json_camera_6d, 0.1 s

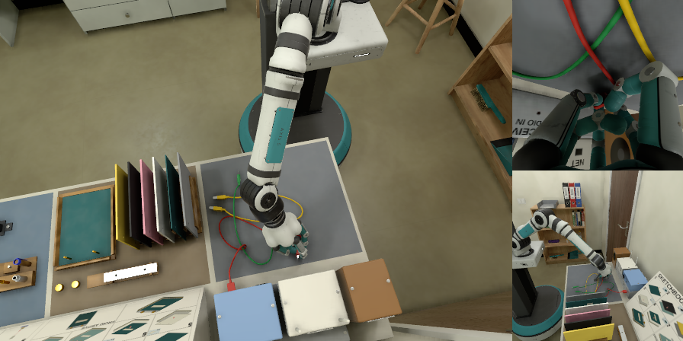R 107 224 892, 40 68 62, 90 -15 -42, 14, tips 0 0 142, 26 -8 108, 12 19 151, -12 19 151, 20 7 93. Base. Camera 927, -4 -40 -91
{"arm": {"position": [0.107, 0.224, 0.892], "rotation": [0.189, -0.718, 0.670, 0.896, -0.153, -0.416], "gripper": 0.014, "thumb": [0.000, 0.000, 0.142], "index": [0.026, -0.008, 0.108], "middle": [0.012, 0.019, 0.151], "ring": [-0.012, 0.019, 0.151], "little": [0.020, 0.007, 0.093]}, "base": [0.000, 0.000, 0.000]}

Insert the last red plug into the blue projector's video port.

{"arm": {"position": [0.107, 0.224, 0.892], "rotation": [0.189, -0.718, 0.670, 0.896, -0.152, -0.416], "gripper": 0.000, "thumb": [0.000, 0.014, 0.130], "index": [0.026, -0.008, 0.109], "middle": [0.007, 0.008, 0.147], "ring": [-0.007, 0.008, 0.147], "little": [0.020, 0.006, 0.093]}, "base": [0.000, 0.000, 0.000]}
